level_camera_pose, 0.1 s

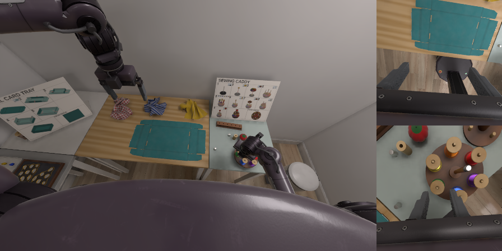R 310 703 249, 19 96 20, 73 0 -69, 38. L -229 358 351, 0 100 0, 100 0 -5, 110. Base. Camera 822, 0 85 52, 100 0 0
R577676312519596520573500431038 L443590338500600500600500495110 B500500500

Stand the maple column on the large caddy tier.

R577676324522595520568500427038
